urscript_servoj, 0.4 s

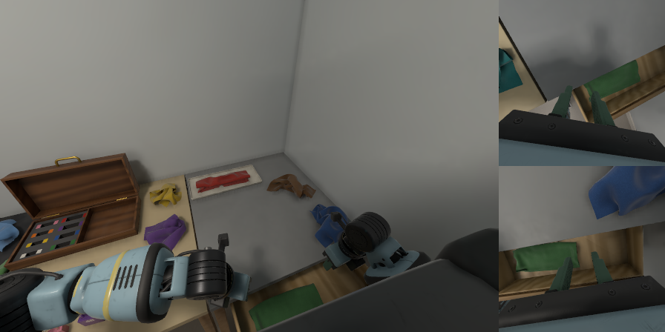R joints -6 28 7 130 32 -108 7, 278 -353 873, 14 3 -99, 11 -99 -1, 36. L joints 69 15 -94 116 47 -79 70, 294 -49 898, 18 -25 -95, -54 -83 12, 36. Torso joints 519. Base. Head -17 37. Camera 91 -26 1457, 76 -24 -60, -30 -96 0
servoj([-0.1036, 0.4909, 0.1295, 2.2733, 0.5604, -1.8795, 0.1291]) # right
rq_move(173) # right
servoj([1.1974, 0.2649, -1.6452, 2.0187, 0.8268, -1.3844, 1.2224]) # left
rq_move(172) # left
set_torso([0.519])
set_base([0.000, 0.000, 0.0000])
set_head([-0.3004, 0.6494])

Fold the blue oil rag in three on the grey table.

servoj([-0.0673, 0.5698, 0.1159, 2.2267, 0.6283, -1.8290, 0.1520]) # right
servoj([1.2753, 0.4063, -1.6424, 2.0515, 0.8658, -1.1979, 0.9049]) # left
set_torso([0.520])
set_base([0.000, 0.000, 0.0001])
